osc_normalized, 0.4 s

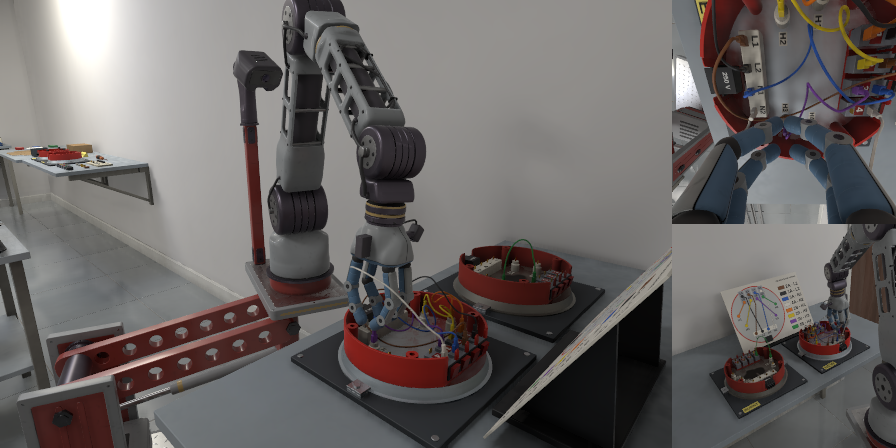R 301 -473 89, -9 0 -100, 38 -92 -3, 0, tips 18 -8 147, 18 8 146, -18 14 146, -18 -12 148. Base. Camera 22 -1037 414, 34 90 -27, 93 -36 -2

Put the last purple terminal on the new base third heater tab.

[0.032, -0.002, 0.372, 0.000, 0.000, 0.000, 1.00, 0.000, 0.000, 0.000, 0.000, 0.000, 0.000, 0.000, 0.000, 0.000, 0.000, -0.005, -0.008, 0.000, 0.000, 0.000]
